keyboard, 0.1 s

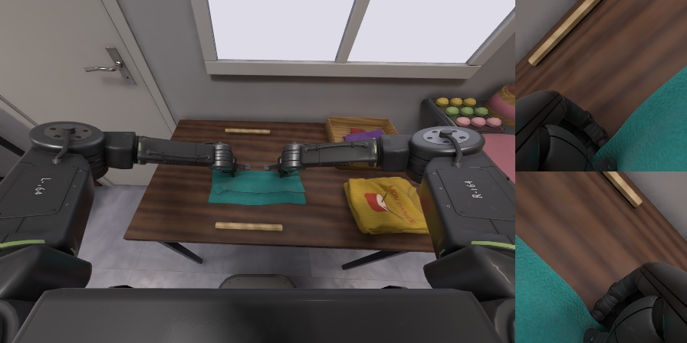R 94 563 392, 1 99 -14, 0 14 99, 4, tips 13 33 103, 18 49 105, 3 50 104, -11 48 103, -23 49 92. L -97 564 393, -1 99 -14, 0 -14 -99, 3, tips 13 -33 102, 17 -49 104, 3 -50 104, -11 -47 102, -23 -49 92. Base. Head 0 54. Camera 1338, 0 81 59, 100 0 0

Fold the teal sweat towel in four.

R> x3 thumb 0 -2 1 L> s1 x3 thumb 0 3 1 index 0 -1 0 little 0 1 0
